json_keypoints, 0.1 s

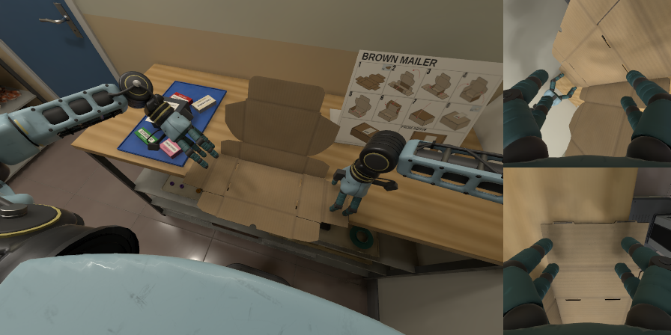R 424 -167 893, 0 0 -100, -100 0 0, 79, tips 18 -48 131, 19 48 132, -19 45 132, -19 -46 132. L 391 230 996, -11 -72 -68, 65 47 -60, 90, tips 18 54 131, 19 -53 131, -19 -53 131, -19 53 131. Base. Head 17 57. Camera 121 21 1424, 51 15 -84, 29 -96 0
{"right": {"points": [424.0, -167.1, 1012.5, 473.6, -167.3, 892.5, 374.2, -167.4, 892.6], "thumb": [18.0, -47.9, 131.2], "index": [18.6, 47.6, 131.7], "middle": [-18.6, 44.8, 131.8], "ring": [-18.6, -46.0, 131.7]}, "left": {"points": [404.6, 316.9, 1077.9, 426.8, 255.9, 962.8, 355.4, 204.3, 1029.4], "thumb": [18.5, 53.6, 131.3], "index": [18.6, -53.0, 131.1], "middle": [-18.6, -53.3, 131.1], "ring": [-18.6, 53.2, 131.1]}, "base": [0.0, 0.0, 0.000], "head": [0.291, 1.000]}

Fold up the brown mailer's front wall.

{"right": {"points": [402.0, -151.9, 1024.3, 448.8, -153.0, 905.0, 358.8, -150.2, 903.7], "thumb": [19.0, -43.1, 129.2], "index": [18.6, 42.8, 128.7], "middle": [-18.6, 42.0, 127.3], "ring": [-18.6, -43.3, 129.0]}, "left": {"points": [393.6, 269.1, 1078.1, 418.1, 244.9, 948.3, 358.5, 159.6, 1008.8], "thumb": [18.5, 58.6, 131.3], "index": [18.6, -59.0, 131.1], "middle": [-18.6, -58.7, 131.1], "ring": [-18.6, 58.6, 131.1]}, "head": [0.290, 1.000]}
